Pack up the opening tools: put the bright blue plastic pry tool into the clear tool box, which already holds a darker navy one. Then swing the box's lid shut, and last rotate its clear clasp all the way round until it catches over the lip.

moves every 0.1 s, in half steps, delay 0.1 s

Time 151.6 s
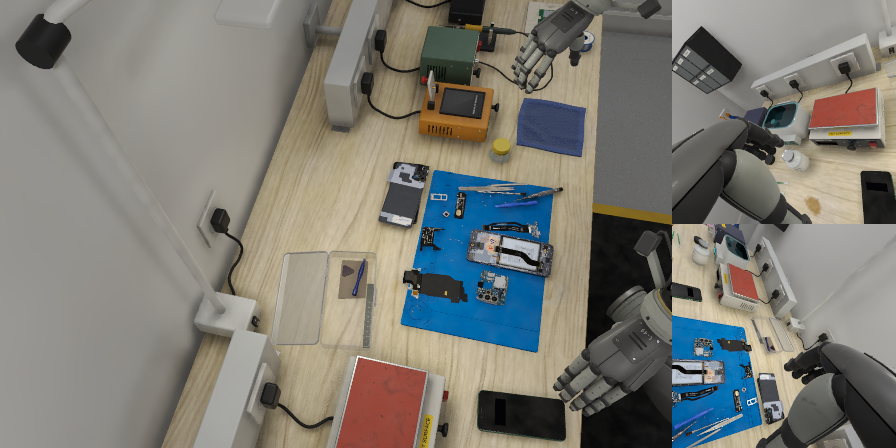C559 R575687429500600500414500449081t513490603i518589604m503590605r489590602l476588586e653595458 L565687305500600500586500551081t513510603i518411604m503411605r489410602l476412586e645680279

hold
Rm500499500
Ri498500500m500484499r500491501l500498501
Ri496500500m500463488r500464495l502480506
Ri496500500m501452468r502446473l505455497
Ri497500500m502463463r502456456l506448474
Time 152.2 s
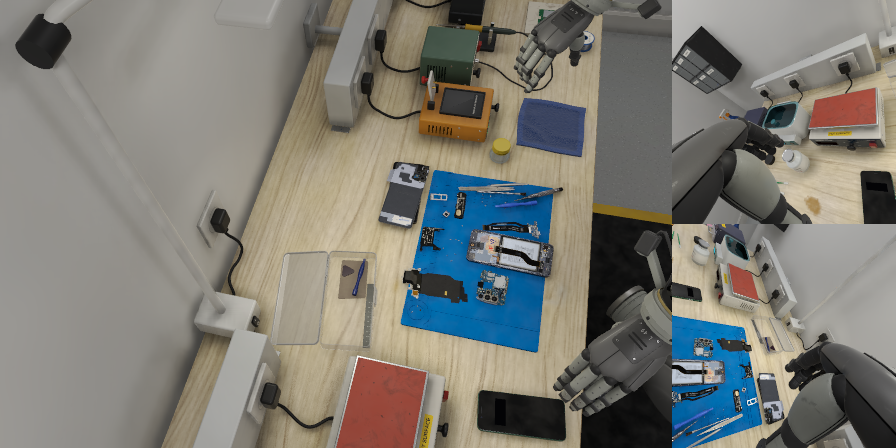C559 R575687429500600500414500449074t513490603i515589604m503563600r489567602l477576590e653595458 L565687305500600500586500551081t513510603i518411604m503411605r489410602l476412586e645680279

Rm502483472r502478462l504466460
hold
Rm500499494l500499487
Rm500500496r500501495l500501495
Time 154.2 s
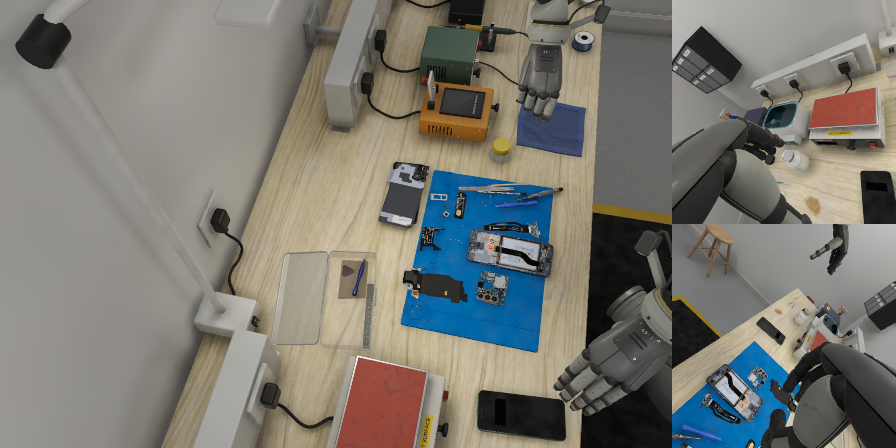C559 R571699418500600500488500401013t514520591i515555591m505537562r492534555l483533550e637627469 L565687305500600500586500551081t513510603i518411604m503411605r489410602l476412586e645680279

R495512489500472500500t501509497i502492497m500500499r500500499l500500499
R497508493500480500500t500501500i500501500m499500500r499500500l500499500
R498506496500488500500t500500501i499503501m500500501r499500500
Rm500500501r500500501l500500501
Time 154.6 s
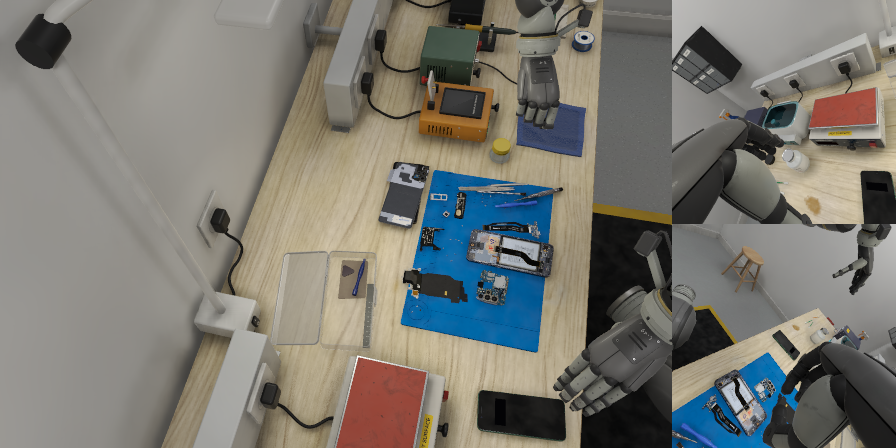C559 R570702416500600500504500400009t514524590i515554591m505536562r491533555l482533550e633631469 L565687305500600500586500551081t513510603i518411604m503411605r489410602l476412586e645680279

hold
hold
L500502500
R500508500e497500497 L500510500e497516503
R500520500501500497500e493500492 L497522499e492536507
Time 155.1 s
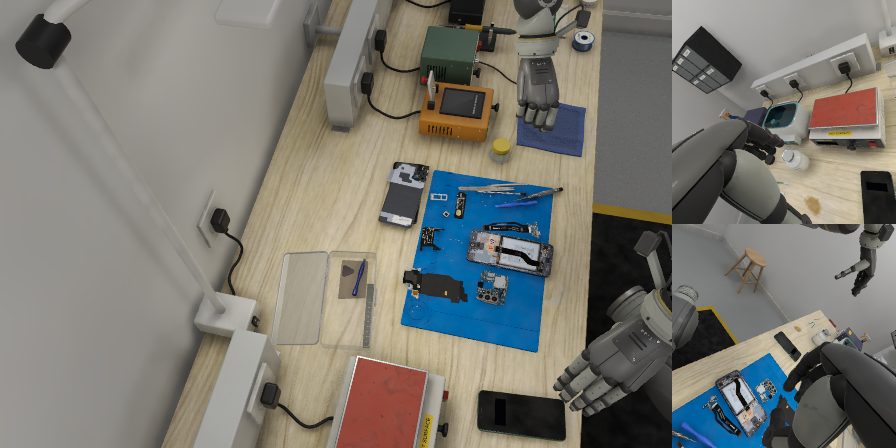C559 R570702417500600500504500400010t514523591i514556591m505536563r492534556l482533550e633631468 L565687305500600500586500551081t513510603i518411604m503411605r489410602l476412586e645680279

R499530498e488502486 L497534499501500497500e488552507
R497538497e489502483 L497542499e484562504
R499548498502500499500e485506480 L498550501e484570502
R500556500e480508478 L498558501500500500500e486576503
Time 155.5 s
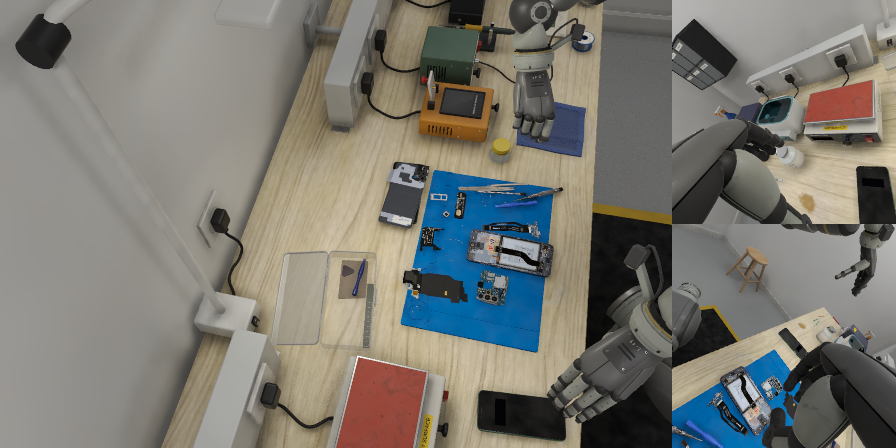C559 R570711416501600501505501400010t514523591i514556591m505537563r492534556l482533550e629632465 L565697305501600501586499551081t513510603i518411604m503411605r489410602l476412586e642694280

R498550501e482508477 L497552499501500497500e484570502
R500544500499500498500e484510476 L499548498e482566499
R500542500e484510476 L500544500e481562495
R500540500e486510476 L500540500e477552481
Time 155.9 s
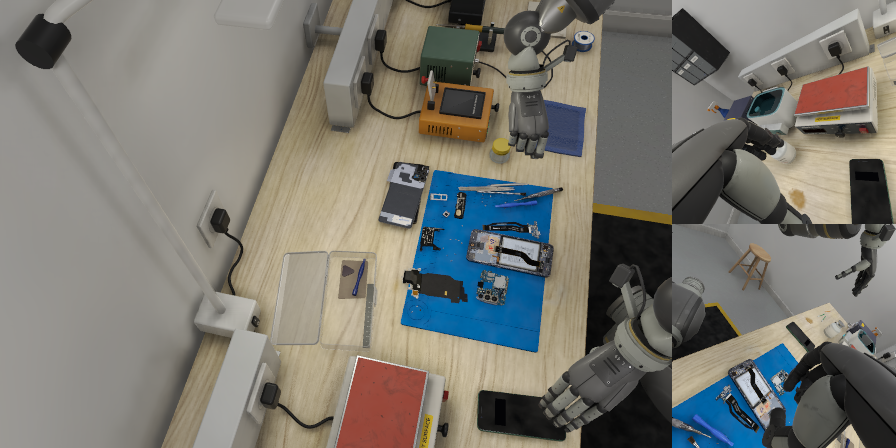C559 R570722416502600501505501400010t514523591i514556591m505537563r492534556l482533550e625634459 L564709305502600501586497551081t513510603i518411604m503411605r489410602l476412586e638709280

R500540500e485510474 L496536502e471532456
R500542500e482512473 L498540501e467510429
R499540498e484514472 L500540500e466500423
R500538500e485514474 L502540499e467500429
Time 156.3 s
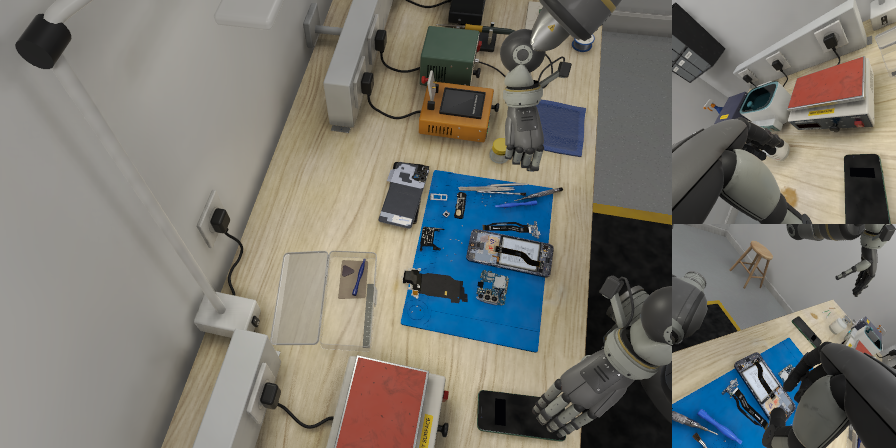C559 R570731416502600501505501400010t514523591i514556591m505536563r492534556l482533550e622637454 L564717305502600501586498551081t513510603i518411604m503411605r489410602l476412586e632714267

R501540502e484516472 L502542499e467504440
R501542502e482518471 L502542499e466506447
R500540500e483518470 L500540500e464508454
R500538500e486518471 L500536500e464508460
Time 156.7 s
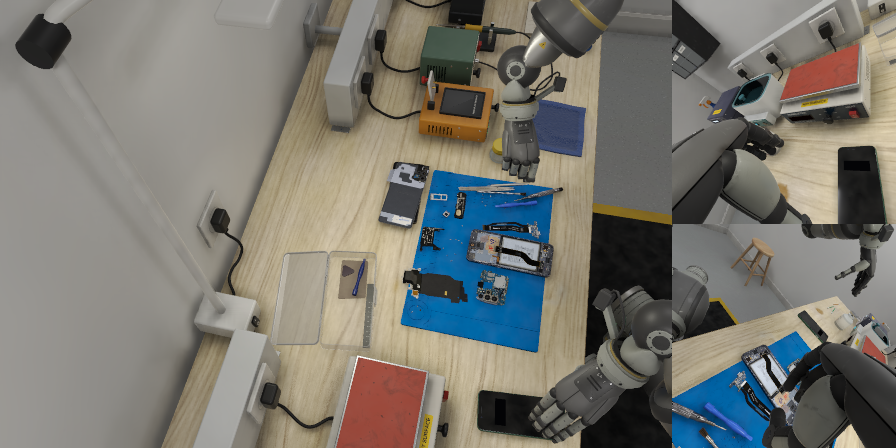C559 R570739416502600501505501400010t514523591i514556591m505537563r492534556l482533550e619640449 L564726305502600501586498551081t513510603i518411604m503411605r489410602l476412586e626714258

R500538500e484520472 L501536502e465506462
R502538499e484520472 L501534502e465504467
R502538499e483520470 L500534500e466506470
R500536500e483520470 L502534499e467508472
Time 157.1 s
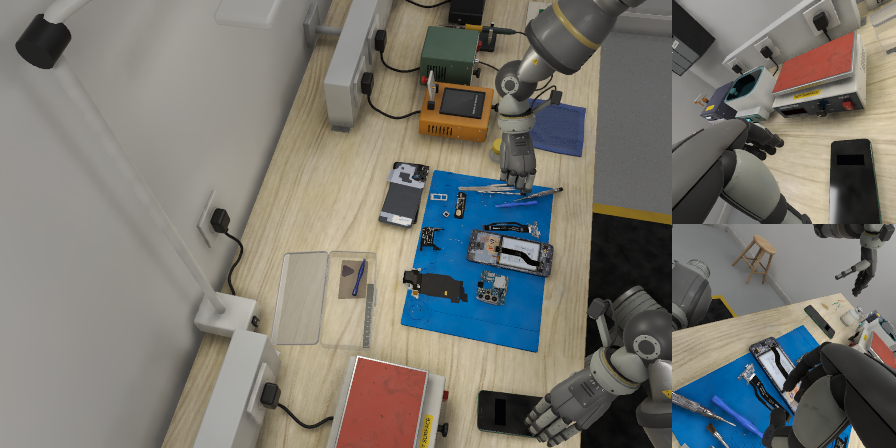C559 R570748416502600501505501400010t514523591i514556591m505537563r492534556l482533550e614645441 L565735305502600501586498551081t513510603i518411604m503411605r489410602l476412586e617716248

R501534502499500503500e485520469 L503530501499500503500e467510477
R501526502e489516468 L503522501e465512484
R500516500499500503500e491510471 L503510501e474506489
Re493500483 L500500500499500503500e487496495
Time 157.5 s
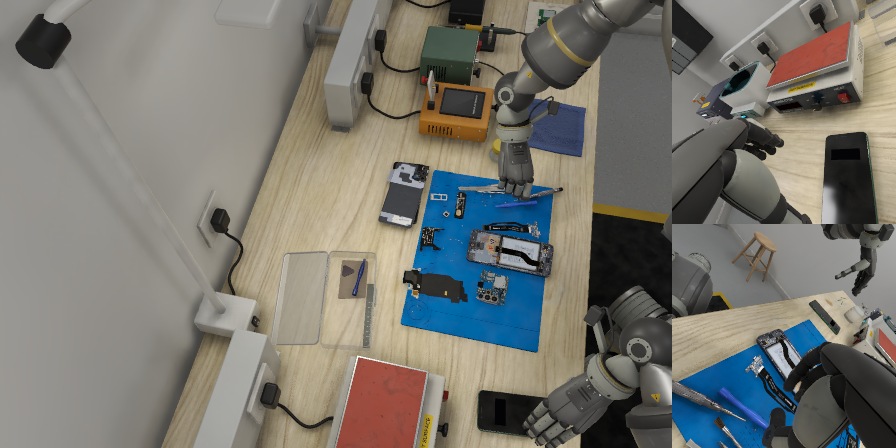C559 R570754417501600501505501400010t514523591i514556591m505537563r492534556l482533550e612648436 L565740305501600500586499551081t513510603i518411604m503411605r489410602l476412586e611718245

L501496502
hold
hold
R499504498500500500500
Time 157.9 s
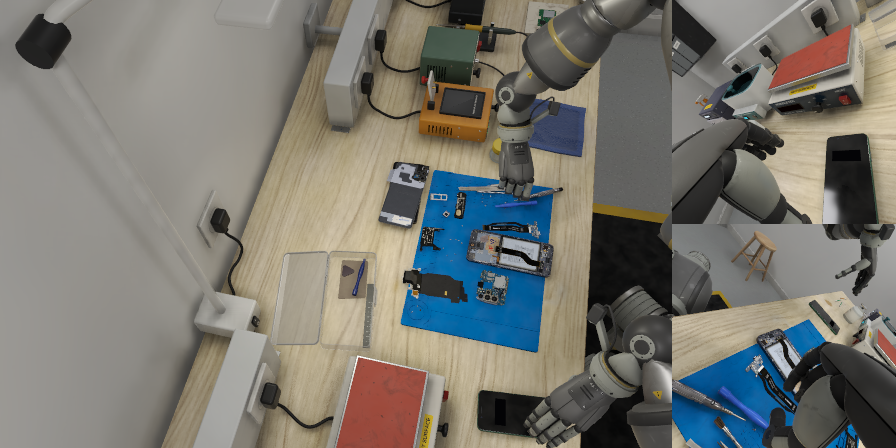C559 R570754417500600500505500400010t514523591i514556591m505536563r492534556l482533550e611648434 L565739305499600500586501551081t513510603i518411604m503411605r489410602l476412586e609717244

L500502500
R500514500
R496532500
R493546499
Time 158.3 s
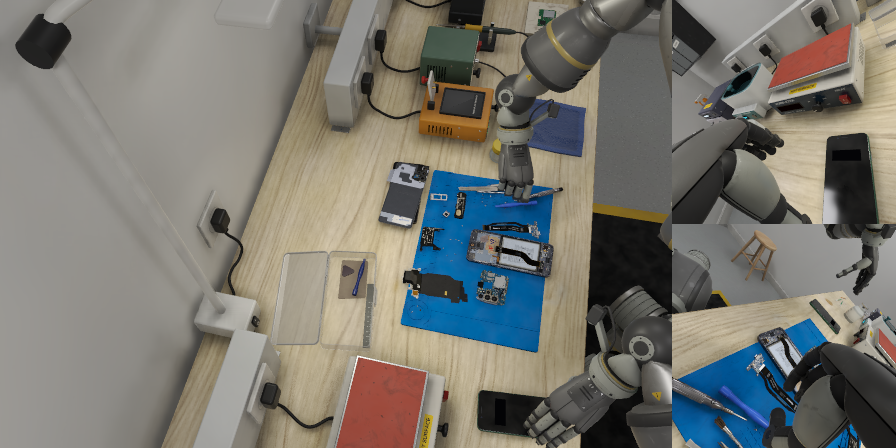C559 R570756416500600500504500400010t514523591i514556591m505537563r492534556l482533550e611649434 L565739305500600500586500551081t513510603i518411604m503411605r489410602l476412586e609717244

R492554497
R495550498
R497540499
R502522499
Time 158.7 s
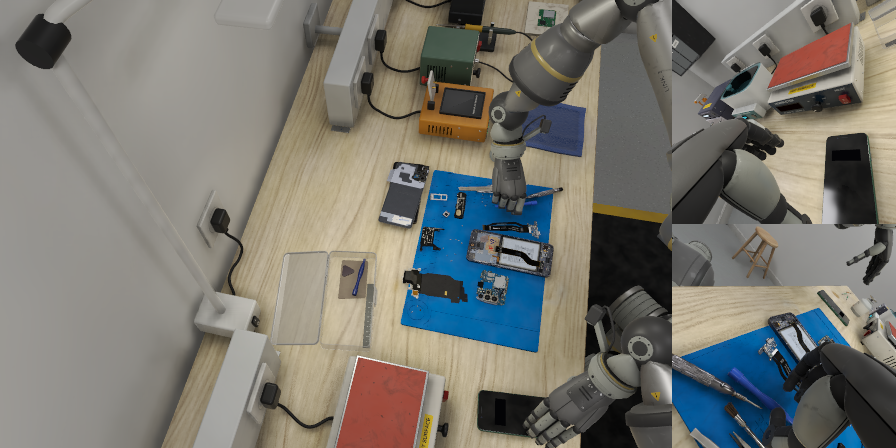C559 R568767416500600500505500400010t514523591i514556591m505537563r492534556l482533550e604657438 L565739305500600500586500551081t513510603i518411604m503411605r489410602l476412586e609718244

hold
hold
hold
R498502501
R500506500
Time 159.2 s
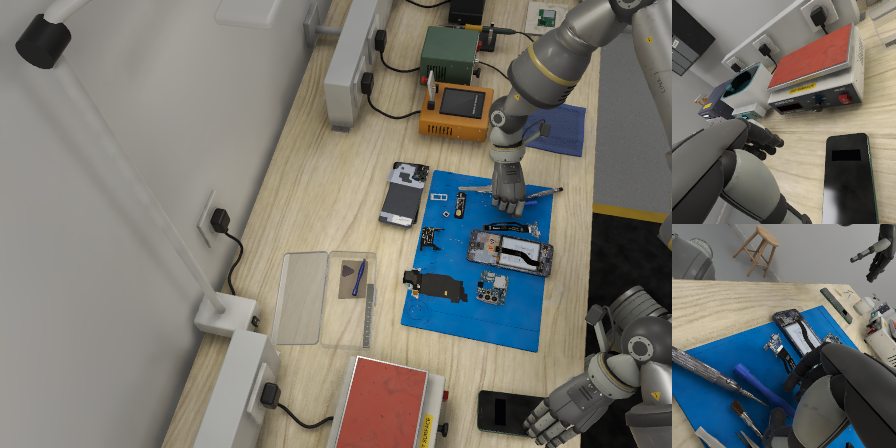C559 R569768416500600500505500400010t514523591i514556591m505537563r492534556l482533550e604658439 L565739305500600500586500551081t513510603i518411604m503411605r489410602l476412586e609718244

R500510500
R500510500
R500510500
R500514500
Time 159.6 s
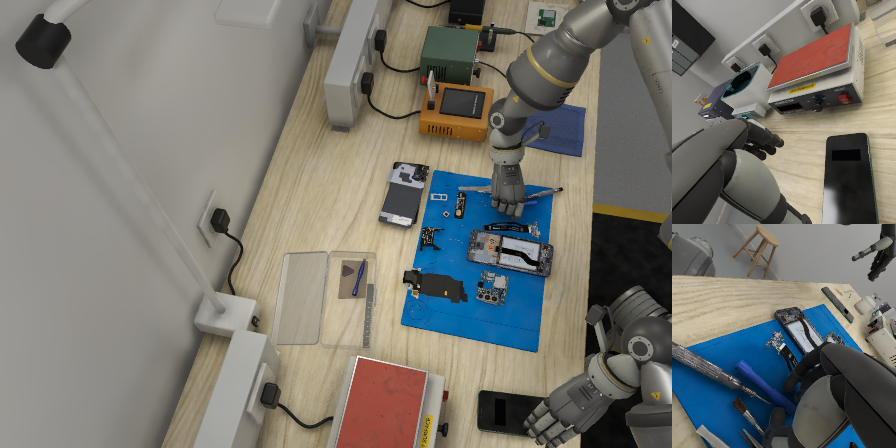C559 R569770416500600500505500400010t514523591i514556591m505537563r492534556l482533550e603659439 L565739305500600500586500551081t513510603i518411604m503411605r489410602l476412586e609718244

R500500500
hold
Ri500500501
hold
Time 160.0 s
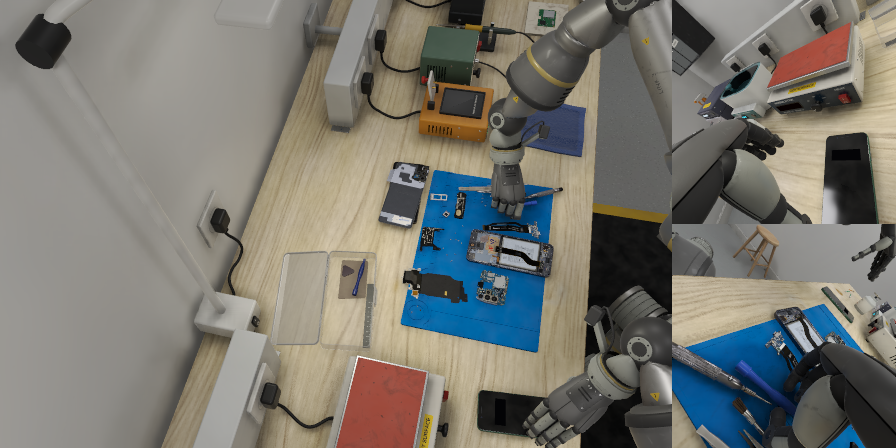C559 R569770416500600500505500400010t514523591i514556591m505536563r492534556l482533550e603659439 L565739305500600500586500551081t513510603i518411604m503411605r489410602l476412586e609718244

hold
L500500500
hold
hold
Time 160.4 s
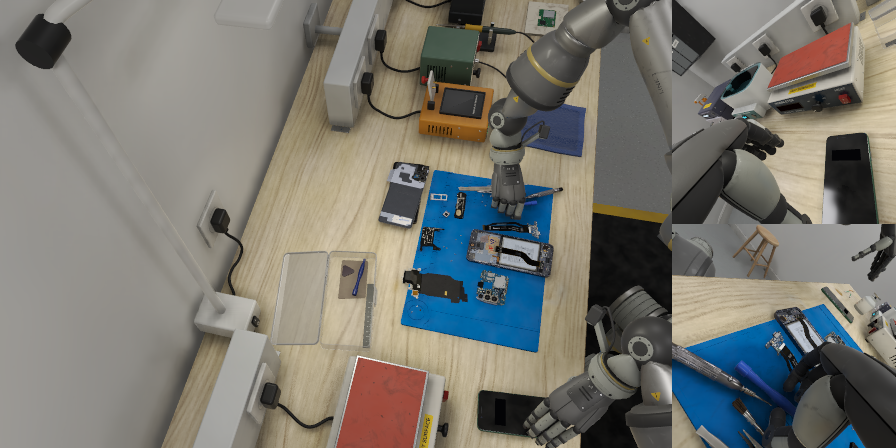C559 R569769416500600500505500400010t514523591i515556591m505536563r492534556l482533550e603659439 L565739305500600500586500551081t513510603i518411604m503411605r489410602l476412586e609718244

hold
hold
hold
hold
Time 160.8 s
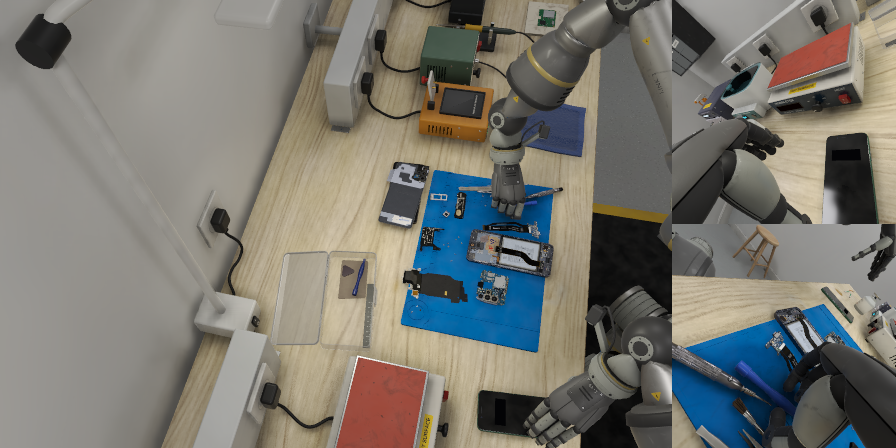C559 R569769416500600500505500400010t514523591i515556591m505536563r492534556l482533550e603659439 L565739305500600500586500551081t513510603i518411604m503411605r489410602l476412586e609718244

hold
hold
hold
hold
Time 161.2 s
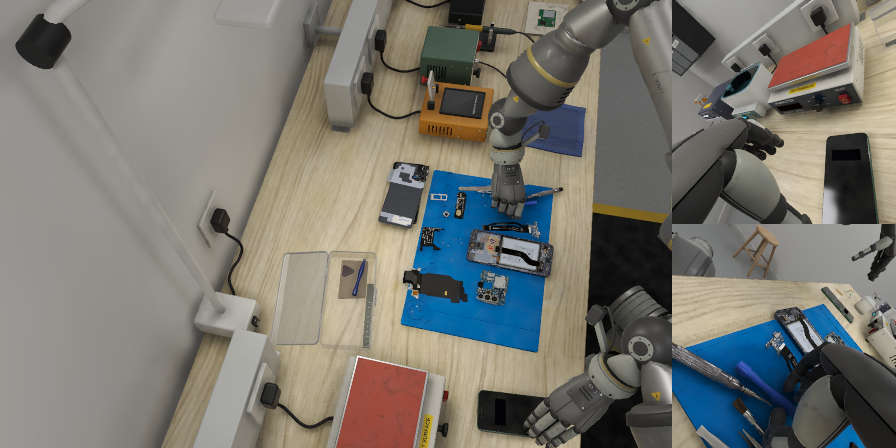C559 R569769416500600500505500400010t514523591i515556591m505536563r492534556l482533550e603659439 L565739305500600500586500551081t513510603i518411604m503411605r489410602l476412586e609718244

hold
hold
hold
hold
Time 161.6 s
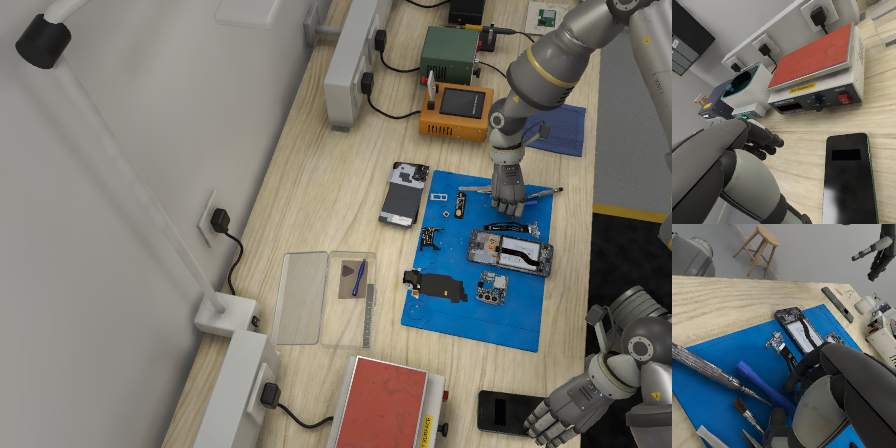C559 R569769416500600500505500400010t514523591i515556591m505536563r492534556l482533550e603659439 L565739305500600500586500551081t513510603i518411604m503411605r489410602l476412586e609718244

Ri499501501
hold
hold
hold
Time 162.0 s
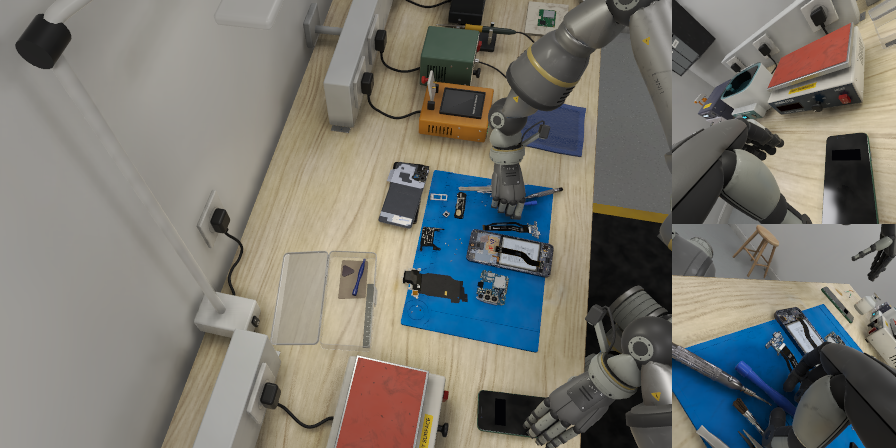C559 R569769416500600500505500400010t514523591i514556592m505536563r492534556l482533550e603659439 L565739305500600500586500551081t513510603i518411604m503411605r489410602l476412586e609718244

hold
hold
hold
hold
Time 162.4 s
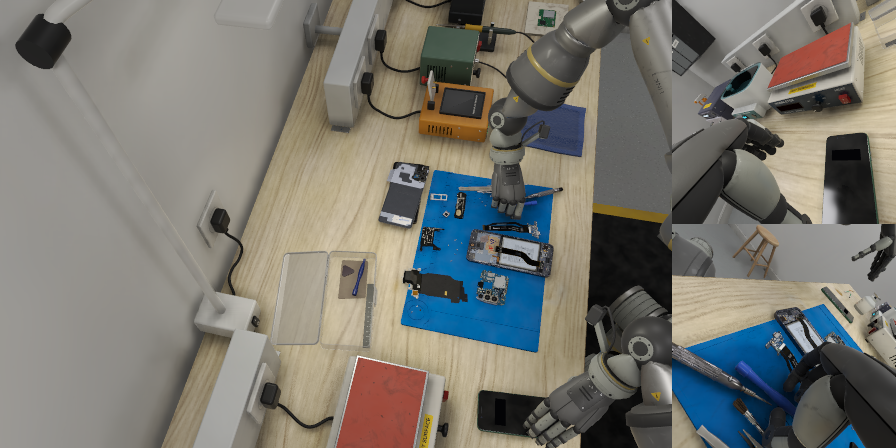C559 R569769416500600500505500400010t514523591i514556592m505536563r492534556l482533550e603659439 L565739305500600500586500551081t513510603i518411604m503411605r489410602l476412586e609718244

hold
hold
hold
hold
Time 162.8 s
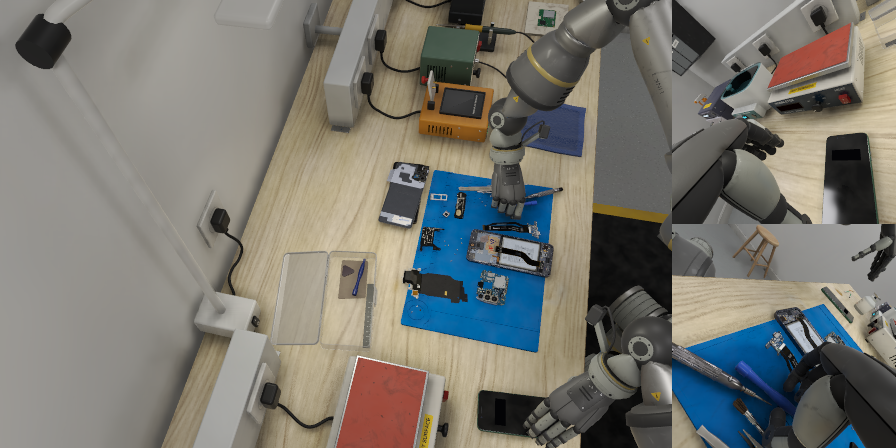C559 R569769416500600500505500400010t514523591i514556592m505536563r492534556l482533550e603659439 L565739305500600500586500551081t513510603i518411604m503411605r489410602l476412586e609718244

hold
hold
hold
hold
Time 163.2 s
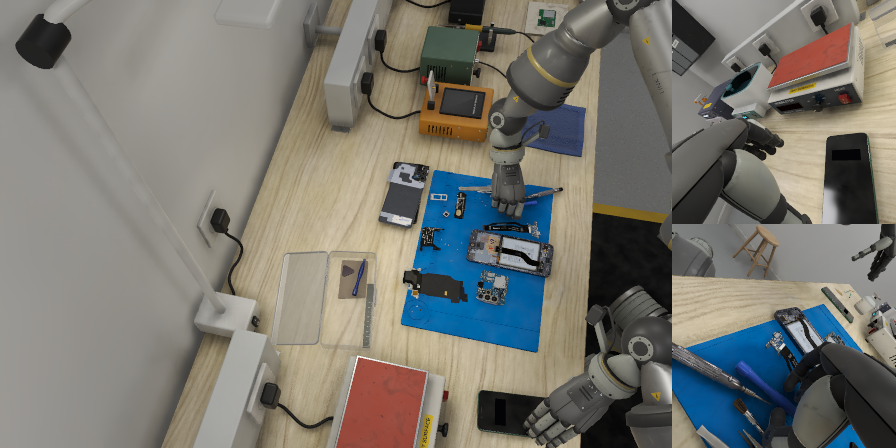C559 R569769416500600500505500400010t514523591i514556592m505536563r492534556l482533550e603659439 L565739305500600500586500551081t513510603i518411604m503411605r489410602l476412586e609718244

hold
hold
hold
hold
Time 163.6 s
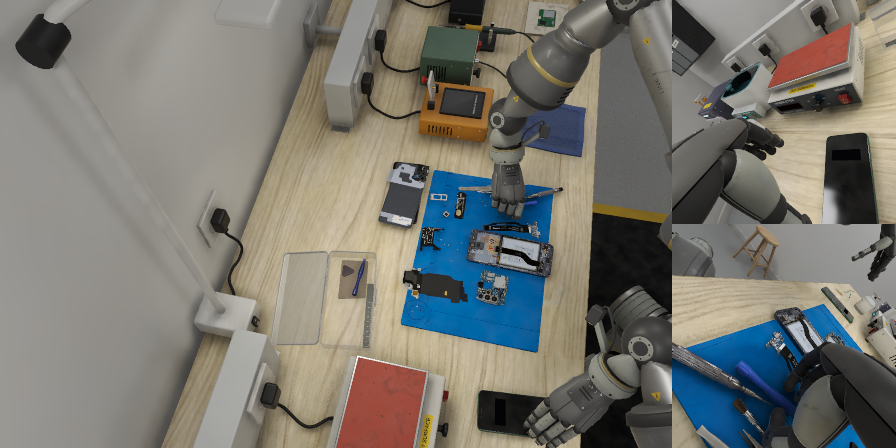C559 R569769416500600500505500400010t514523591i514556592m505536563r492534556l482533550e603659439 L565739305500600500586500551081t513510603i518411604m503411605r489410602l476412586e609718244

hold
hold
hold
hold
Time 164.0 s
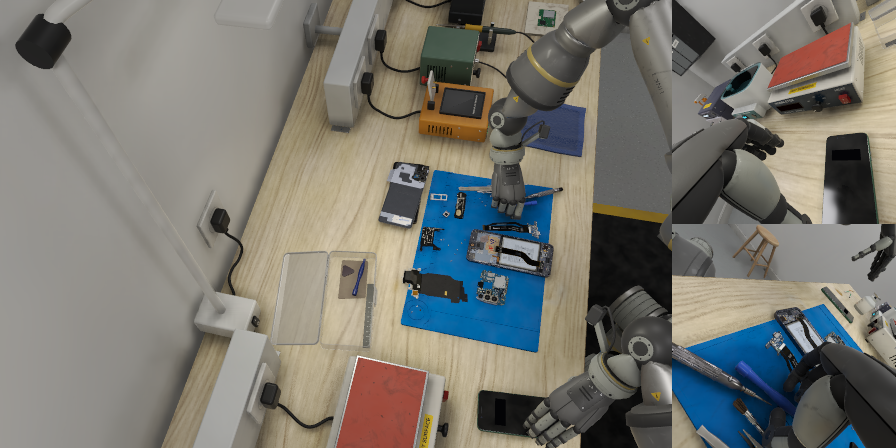C559 R569769416500600500505500400010t514523591i514556592m505536563r492534556l482533550e603659439 L565739305500600500586500551081t513510603i518411604m503411605r489410602l476412586e609718244

hold
hold
hold
hold
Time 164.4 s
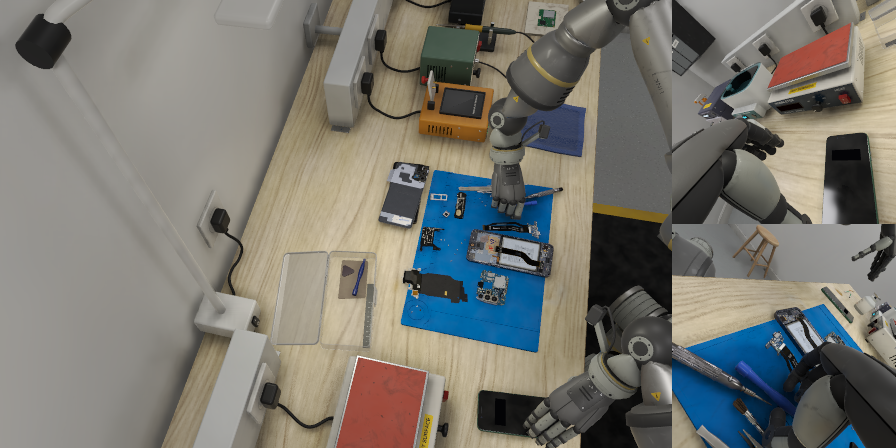C559 R569769416500600500505500400010t514523591i514556592m505536563r492534556l482533550e603659439 L565739305500600500586500551081t513510603i518411604m503411605r489410602l476412586e609718244

hold
hold
hold
hold
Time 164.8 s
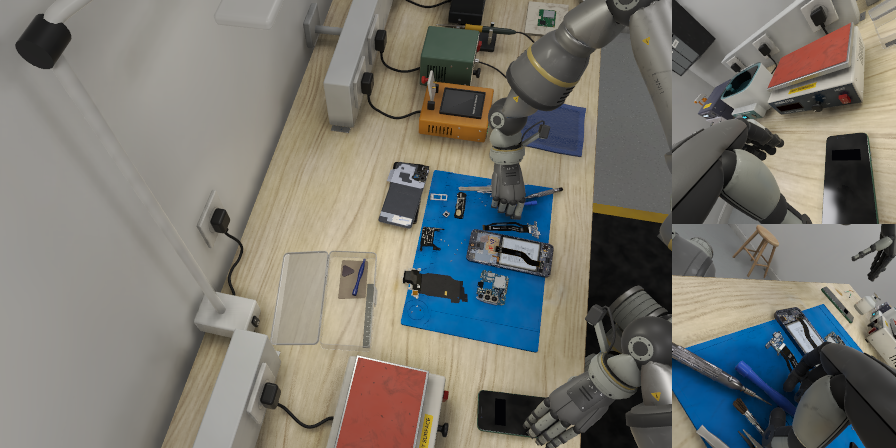C559 R569769416500600500505500400010t514523591i514556592m505536563r492534556l482533550e603659439 L565739305500600500586500551081t513510603i518411604m503411605r489410602l476412586e609718244

hold
hold
hold
hold
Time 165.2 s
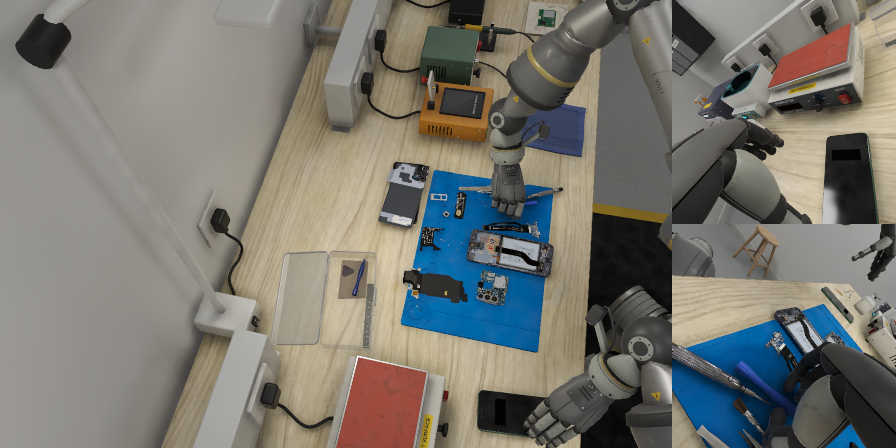C559 R569769416500600500505500400010t514523591i514556592m505536563r492534556l482533550e603659439 L565739305500600500586500551081t513510603i518411604m503411605r489410602l476412586e609718244

hold
hold
hold
hold
